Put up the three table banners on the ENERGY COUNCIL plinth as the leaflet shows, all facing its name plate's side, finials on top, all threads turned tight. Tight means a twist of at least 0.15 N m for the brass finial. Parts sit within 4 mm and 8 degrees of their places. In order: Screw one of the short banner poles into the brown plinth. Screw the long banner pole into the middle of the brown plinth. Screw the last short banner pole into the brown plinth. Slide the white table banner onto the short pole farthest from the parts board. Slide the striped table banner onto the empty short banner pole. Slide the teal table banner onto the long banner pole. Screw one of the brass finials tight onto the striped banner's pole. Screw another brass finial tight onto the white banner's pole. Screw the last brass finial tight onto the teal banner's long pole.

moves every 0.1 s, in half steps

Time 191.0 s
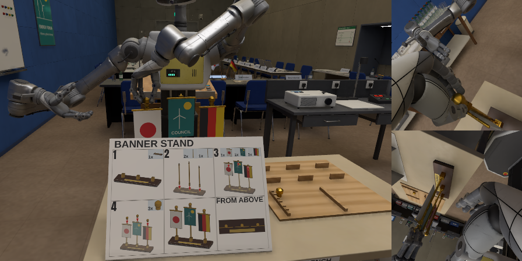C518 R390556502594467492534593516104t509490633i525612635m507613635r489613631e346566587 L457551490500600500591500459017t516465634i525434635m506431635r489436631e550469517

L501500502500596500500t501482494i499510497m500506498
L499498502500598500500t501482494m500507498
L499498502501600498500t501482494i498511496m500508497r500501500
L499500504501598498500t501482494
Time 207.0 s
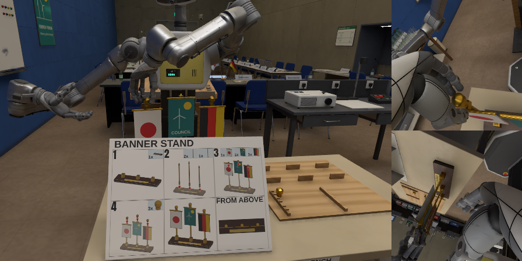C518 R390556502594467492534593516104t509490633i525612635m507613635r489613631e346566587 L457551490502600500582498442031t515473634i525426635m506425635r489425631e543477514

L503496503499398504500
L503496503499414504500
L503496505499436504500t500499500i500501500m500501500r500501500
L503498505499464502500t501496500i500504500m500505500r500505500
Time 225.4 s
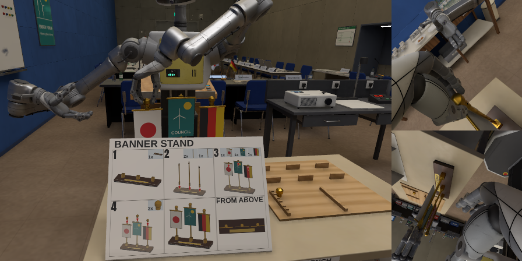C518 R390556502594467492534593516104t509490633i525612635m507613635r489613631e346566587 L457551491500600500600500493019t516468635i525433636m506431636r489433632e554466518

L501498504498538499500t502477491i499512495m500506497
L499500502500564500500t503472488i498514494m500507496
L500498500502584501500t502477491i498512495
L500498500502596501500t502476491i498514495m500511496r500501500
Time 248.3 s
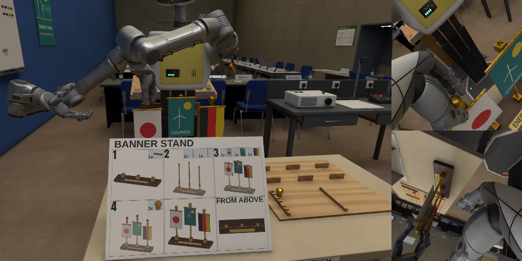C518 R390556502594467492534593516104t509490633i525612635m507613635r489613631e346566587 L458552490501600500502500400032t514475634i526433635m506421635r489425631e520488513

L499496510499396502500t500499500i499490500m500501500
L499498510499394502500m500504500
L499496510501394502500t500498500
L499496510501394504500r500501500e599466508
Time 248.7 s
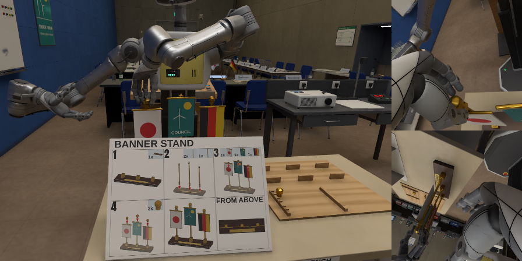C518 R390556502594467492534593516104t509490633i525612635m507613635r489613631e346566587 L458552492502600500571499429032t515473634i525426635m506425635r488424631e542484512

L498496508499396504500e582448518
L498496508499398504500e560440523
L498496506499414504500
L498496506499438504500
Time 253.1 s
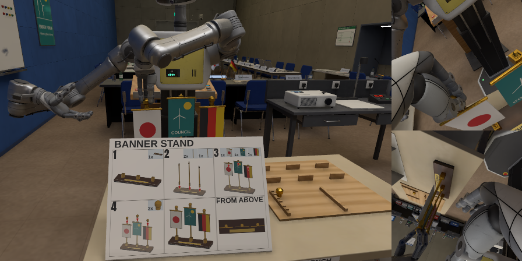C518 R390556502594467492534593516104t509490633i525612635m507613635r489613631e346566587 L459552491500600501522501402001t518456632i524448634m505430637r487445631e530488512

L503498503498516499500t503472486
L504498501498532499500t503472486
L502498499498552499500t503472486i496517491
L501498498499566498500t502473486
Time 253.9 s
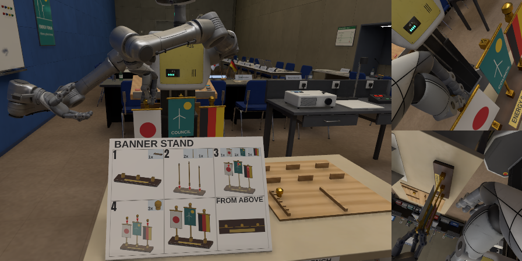C518 R390556502594467492534593516104t509490633i525612635m507613635r489613631e346566587 L459552489500600502468502405000t518452631i525445636m506429637r487448631e515490515

L503496505496506499500t502475487
Lt503475486m500521492
Lt503474486i494522489r501500500
Lt502475486i494521490
Lt501483492i496514494m499516494r501495501
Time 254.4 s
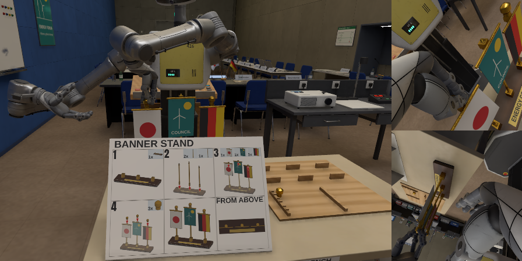C518 R390556502594467492534593516104t509490633i525612635m507613635r489613631e346566587 L459552489499600501467501405000t518452631i525446636m508429638r487449631e515489515

L502498507499504498500t498503500i500496499m499505497r501485502
L502498507499506498500t496519503i501481501m499497498r500480502
Lt496524504m499497498r501479502
L501496504498506499500t495527504i499486500m499500498r501482501
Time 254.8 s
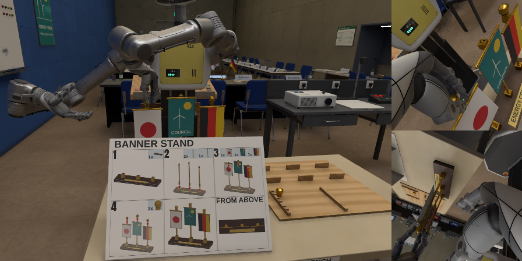C518 R390556502594467492534593516104t509490633i525612635m507613635r489613631e346566587 L459552489500600501465501406021t516466634i526431637m507426636r487432632e514489515

L503500503498502499500t498512501m500499499r502491499
L503500505500484500500t500501500i499498499r501496499
L502500507500460500500
L500498508500430500500t501497500r500501500
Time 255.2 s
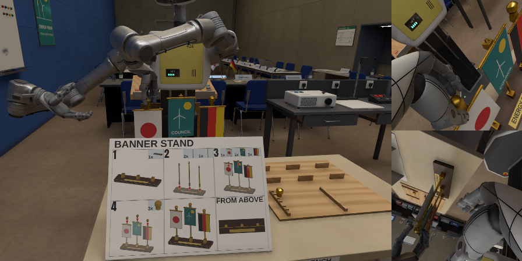C518 R390556502594467492534593516104t509490633i525612635m507613635r489613631e346566587 L459552490501600500477500403033t514475634i525425636m507425635r489424631e516490514

L499498510500408500500e579496484
L499498512499398502500e599484487
L501496511499394502500
L499496510499394502500
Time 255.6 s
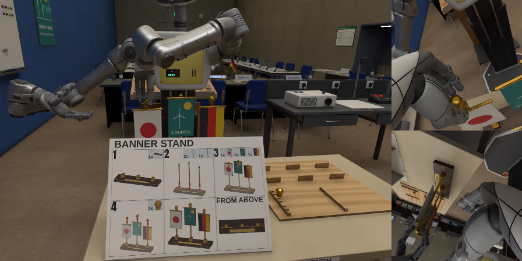C518 R390556502594467492534593516104t509490633i525612635m507613635r489613631e346566587 L458552491502600499545499411032t515474634i525425635m507425635r489425631e536486512

L499496510501394504500
L497496510501394504500
L498496508499396504500
L498496506499414504500
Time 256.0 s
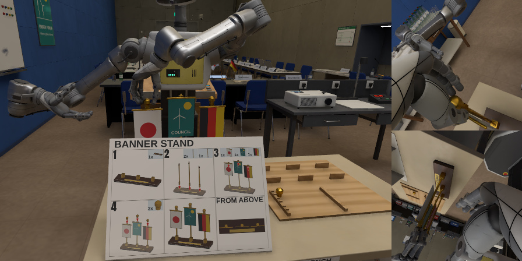C518 R390556502594467492534593516104t509490633i525612635m507613635r489613631e346566587 L457552492502600500595498467032t515474634i525425635m507425635r489425631e554476515

L498496506499436504500
L499498504499464504500
L501498502499486502500
hold
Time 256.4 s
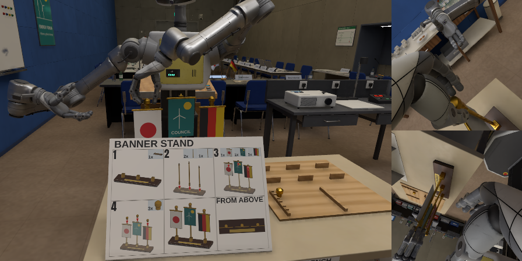C518 R390556502594466492534593516104t509490633i525612635m507613635r489613631e346566587 L457552493500600500600500497032t515474634i525425635m507425635r489425631e556468518

hold
hold
hold
L502496501500502500500t500498500i500502500r500501500
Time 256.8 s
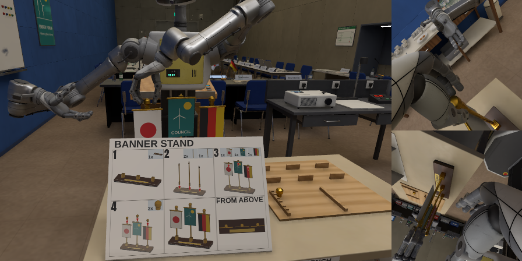C518 R390556502594467492534593516104t509490633i525612635m507613635r489613631e346566587 L457552493500600500600500497032t515474634i525425635m507425635r489425631e556468518

L502496499500504500500t501494500i500505500m500504500r500504500
L502498499500504500500i500505500r500504500
L501498502500504500500t501495500i500506500m500504501r500504500
L501496504500504500500t501495500i500506500m500504500r500504500
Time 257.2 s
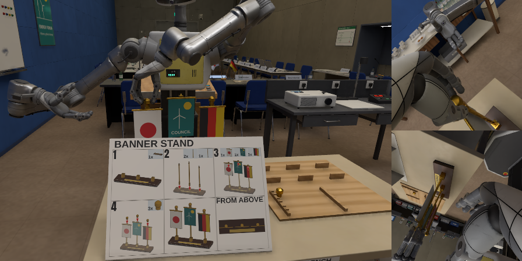C518 R390556502594467492534593516104t509490633i525612635m507613635r489613631e346566587 L457552492500600500600500494020t516468635i525432636m507429636r489430631e556469518

L502496507500504500500t501495500i500506500m500505500r500504500
L502498507499506502500t500500499i500506500m500501500r500504500
L502498507i500506500r500504500
L503498505500504500500i500506499r500504500
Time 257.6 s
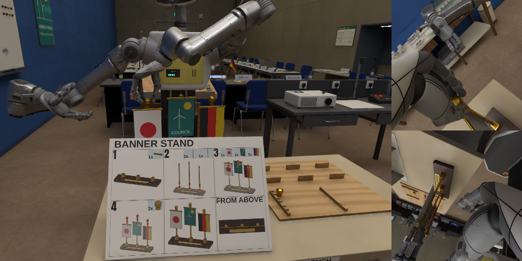C518 R390556502594467492534593516104t509490633i525612635m507613635r489613631e346566587 L457551493500600500600500491016t516468634i525439636m507430636r489435631e557470517

L502498507500504500500i500506499r500504500
L502500507500504500500t500494499i499503499m500503499r500506500
L502500507498504499500t502482495i498508497m500507498
L503498505t501483495
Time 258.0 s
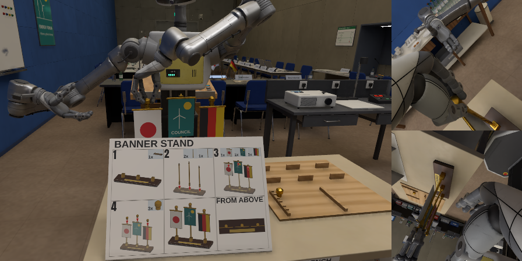C518 R390556502594467492534593516104t509490633i525612635m507613635r489613631e346566587 L457552494500600500599500488009t516463633i524446634m507430636r489441631e557471517

Lt501482494i498508496m500508497
Lt501482493i499506497m499511495
Lt501481493m499512495r500502499
L501498502500504500500t501479492i499507497m499514495r500503499
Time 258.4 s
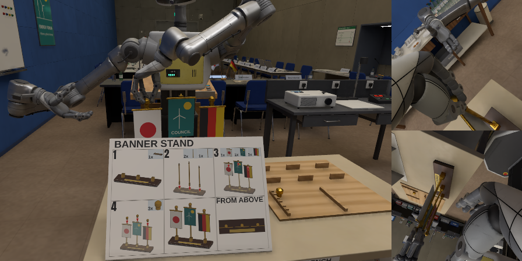C518 R390556502594467492534593516104t509490633i525612635m507613635r489613631e346566587 L457552494500600500599500488004t517461633i524450632m506430636r489441631e557471517

L505498503500518500500t501479492i498508497
L508498502500534500500t501478491m500515494r500504500
L510498501500556500500t501476490i498509496m500516494
L509498498500574500500t501475489i498510495
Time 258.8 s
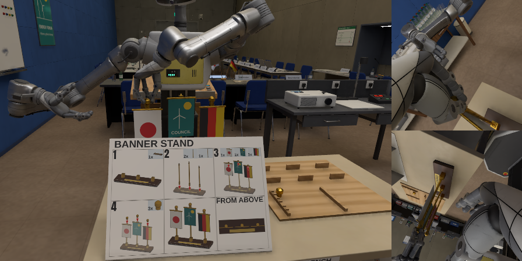C518 R390556502594467492534593516104t509490633i525612635m507613635r489613631e346566587 L458552493500600499591500458002t517459633i525451632m506431636r488444632e556477515

L507498496501582498500t501473488i497511494m500517493
L507498496501584498500t501472487i495511494m500519492
L505498497501586498500t501473488
L504496499501584498500t500476489i495514493m499521491
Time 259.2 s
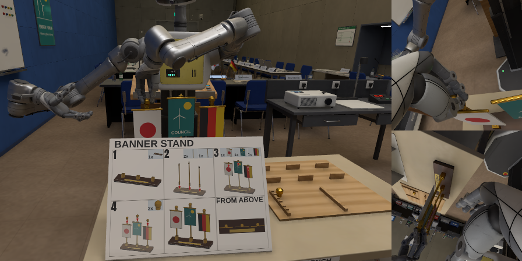C518 R390556502594467492534593516104t509490633i525612635m507613635r489613631e346566587 L460552491499600500551501414000t518453631i527448634m507429637r487448630e543486512

L502496499501570498500t503474486m499518493r501498501
L500496500499550498500t502476487i493518491r502498501
L501494504499528496500t502477487i495522490m499519493
Lt502478488
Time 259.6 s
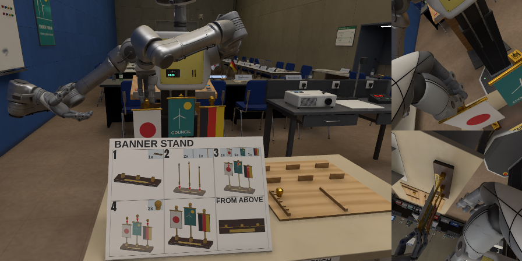C518 R390556502594467492534593516104t509490633i525612635m507613635r489613631e346566587 L460552491500600501524501403000t519450630i526445636m507428637r488451629e532489511

L500494506499506498500t502478488r501496502
Lt502478488
Lt502478488
Lt502477487i493522489m499521492r501497502
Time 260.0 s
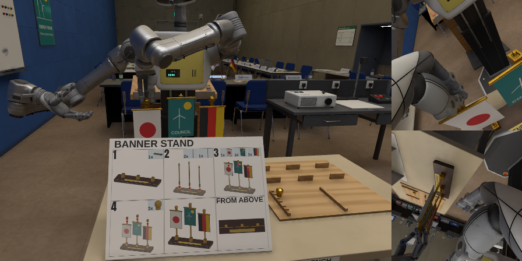C518 R390556502594467492534593516104t509490633i525612635m507613635r489613631e346566587 L460552491500600501523501403000t519449630i526445636m506428637r487451629e531489512

L503494503498516499500t502477487
L504494499498530499500t502477487
L502494499501536498500t502477487
L499494502499536498500t502478487i493523489
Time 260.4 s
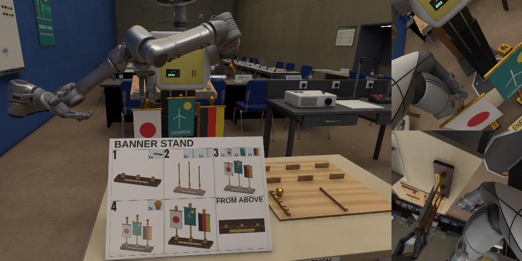C518 R390556502594467492534593516104t509490633i525612635m507613635r489613631e346566587 L460552490500600501505501400000t519448630i527444636m505428638r487453629e526490512

L499494504498524499500t502478488
Lt502479488
Lt502480488i493526488m501522492
Lt502480488r501495503
